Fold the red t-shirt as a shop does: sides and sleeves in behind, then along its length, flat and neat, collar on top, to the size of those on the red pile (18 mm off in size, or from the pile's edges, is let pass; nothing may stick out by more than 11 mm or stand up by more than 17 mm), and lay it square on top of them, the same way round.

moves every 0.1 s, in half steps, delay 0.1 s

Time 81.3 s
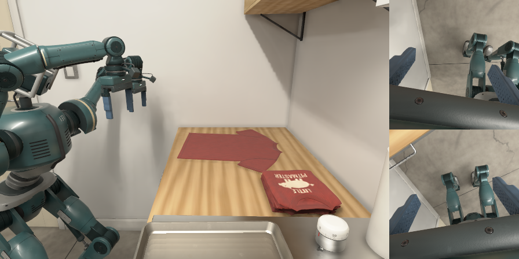C518 R437549462500600500469500405110e374509424 L431566551501600501469501405110e379532602

hold
R500496500 L500496500
R500486500e500486500 L500486500e500486500
R500474500e500472500 L500474500e500472500
R500462500e500462500 L500462500e500462500
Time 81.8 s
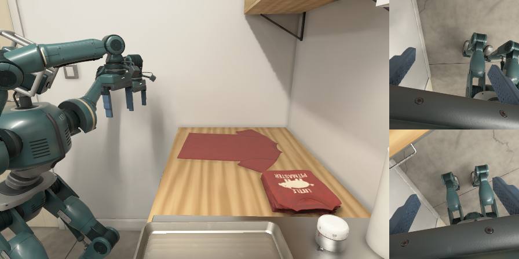C518 R437547462500600500469500405110e374508424 L431564551500600501469501405110e379531602

R500452500e501460503 L500452500e499456497
R500448500e501458503 L500448500e499452497
R500454500e500458500 L500454500e500456500
R500458500e500458500 L500458500e500458500
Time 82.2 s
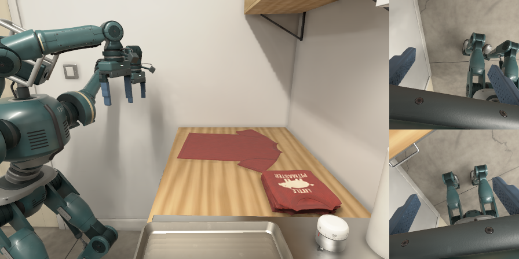C518 R437536462500600500469500405110e374500424 L431554551501600500469501405110e379521601

R500460500e500458500 L500460500e500460500
R500458500e500458500 L500458500e500458500
R500458500e500458500 L500458500e500458500
R500460500e500458500 L500460500e500458500
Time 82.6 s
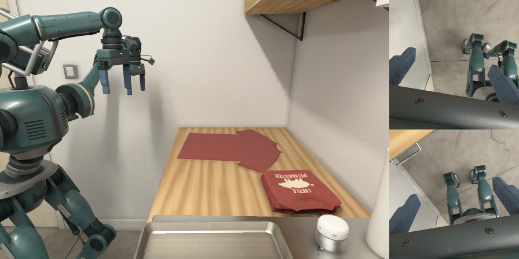C518 R437527462500600500469500405110e374490424 L431544551501600501469501405110e379512601

R500458500e500458500 L500458500e500458500
R500460500e500458500 L500460500e500460500
R500460500e500458500 L500458500e500460500
R500460500e500458500 L500460500e500460500
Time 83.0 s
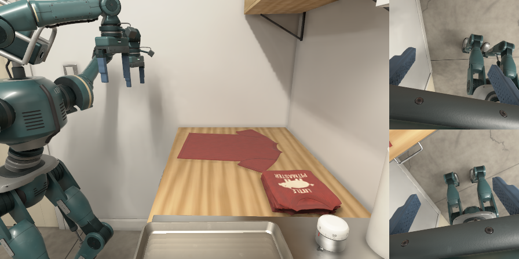C518 R437519462500600500469500405110e374482424 L431536551501600501469501405110e379504601

R500462500e501458498 L500462500e499460502
R500470500e500458496 L500472500e500464504
R500484500e500472496 L500484500e500478504
hold
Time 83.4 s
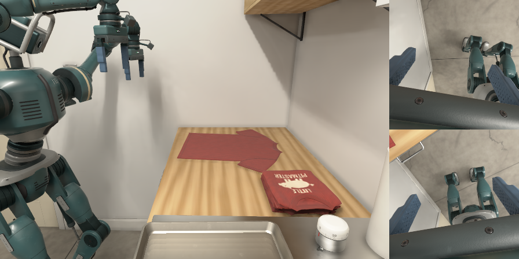C518 R437511462500600500469500405110e374473424 L431529551501600501469501405110e379495602

hold
hold
hold
R500498500
R503502493
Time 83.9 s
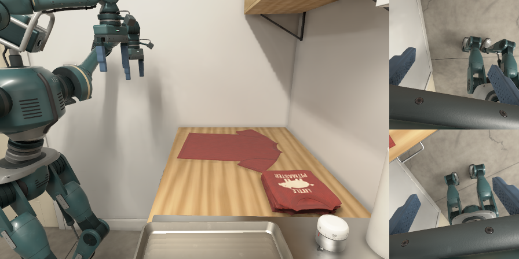C518 R437511462500600500469500405110e374471423 L431528551501600501469501405110e379494602

R503506480500502500500
R505512465499504497500
R505516453499506497500
R507520441500508496500
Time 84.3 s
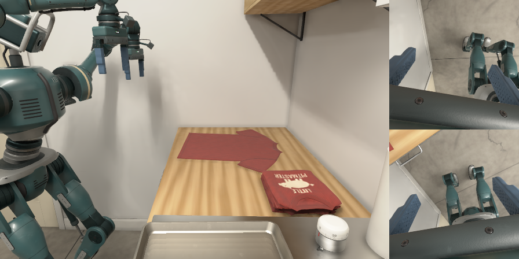C518 R438513457501600499467499406110e374471421 L431528551501600501469501405110e379494602

R508524433500508496500
R511526425498508495500e492508441
R511530419498510495500e492512441
R511532414498510495500e492518437
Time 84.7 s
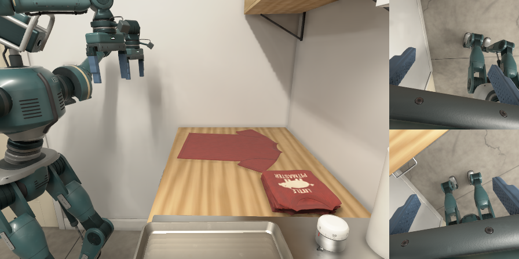C518 R440519442505600498461500408110e371472410 L431528551501600500469501405110e379494602

R512532411498510495500e493524433
R513532409498510495500e493522440
R512532411498510495500e492524441
R512530417498510495500e493528444
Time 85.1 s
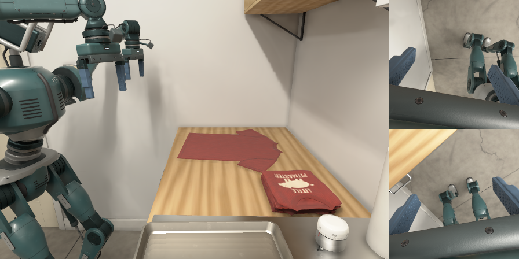C518 R442526422508600496454500411110e369476396 L431528551501600501469501405110e379494602

R511528421498510495500
R510524429497508497500
R509522437497508497500e496526464
R508518450499506497500e498528465
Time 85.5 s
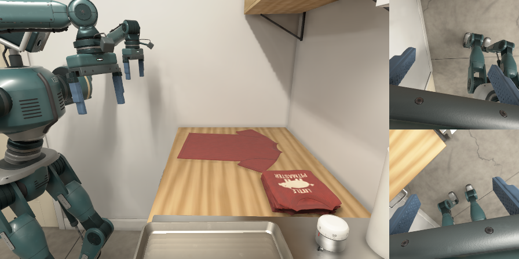C518 R444532406510599493449500414110e367481386 L431528551501600501469501405110e379494602

R507514460499504497500
R504508474499504497500
hold
R501500498
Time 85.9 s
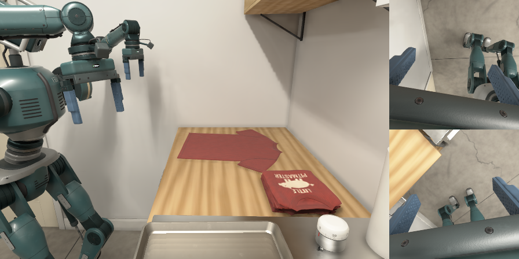C518 R444534398512599492445500416110e366486380 L431528551501600501469501405110e379494602

R500500500
hold
hold
L503500499
L505502498499502497500
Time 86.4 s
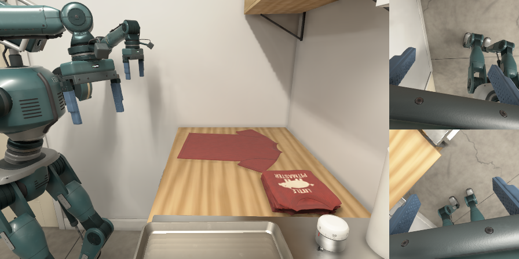C518 R444534398512599492445500416110e366486380 L431528551501600501469501405110e379494602

L508504497498502495500e508516507
L510506495496504494500e514522509
L515508493497504492500e518524509
L519510490495504492500e519528512
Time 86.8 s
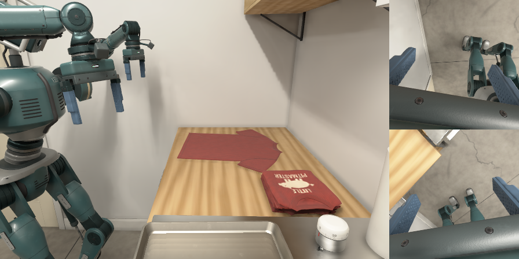C518 R444534398512599492445500416110e366486380 L433529550504600498466500406110e381497603

L521512489493506489500e521534512
L525512490492506486500e520540514
L528512489490504486500e522546515
L531512486487504482500e522552515
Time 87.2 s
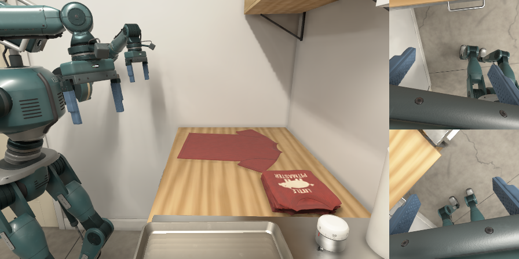C518 R444534398512599492445500416110e366486380 L438532548512599493463498407110e385503605

L531510486486502480500e520556514
L533508487484500479500e520564514
L536506490481498478500e521574512
L539506493479496475500e517580511
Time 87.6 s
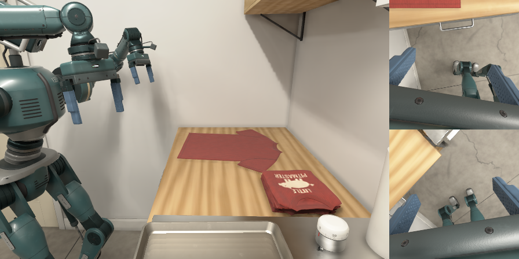C518 R444534398512599492445500416110e366486380 L445534545526595482461493408110e390515608

L537502499478494474500
L537500503476490474500
L528508500471488485500
L516520485467494503500
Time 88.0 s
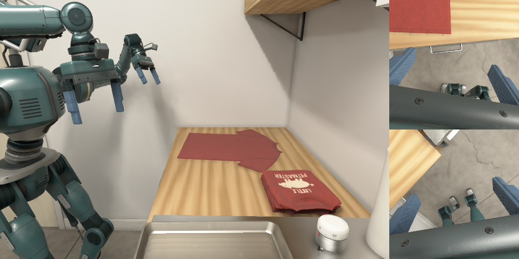C518 R444534398512599492445500416110e366486380 L452534545544584468464484408110e393533610

L510528467465500513500e512554490
L509528454466504517500e526554482
L505522440468508518500e537554475
L505516429468512516500e541550471
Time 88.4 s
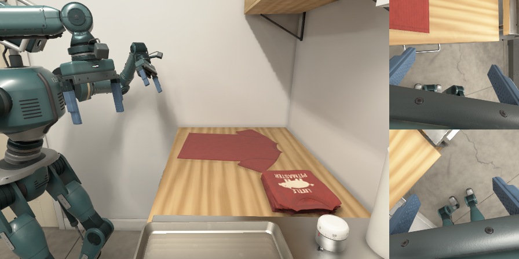C518 R444534398512599492445500416110e366486380 L454540538535577448467458416110e395547608

L501510417470516517500e548544464
L499504408472518517500e554540458
L493498399475520516500
L484492394479524516500
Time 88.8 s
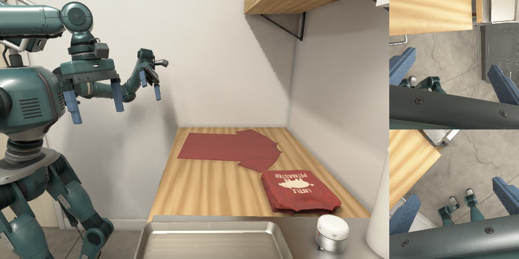C518 R444534398512599492445500416110e366486380 L454542520519568429465437431110e406556600

L478486389484526513500e566508444
L468484385487528512500e565494441
L460482385491530512500e564484439
L451480387496530509500e563474434
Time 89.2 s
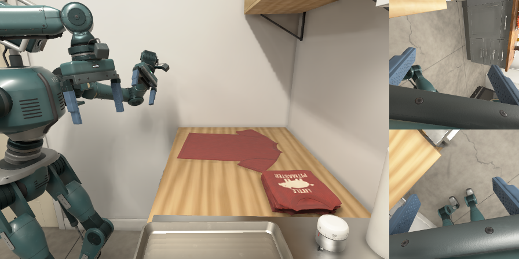C518 R444534398512599492445500416110e366486380 L449539496497560420460426446110e420558587

L444482393503528508500e560464433
L438486398508526507500e556454431
L436490403511526504500e550442429
L434498413515524501500e542436435
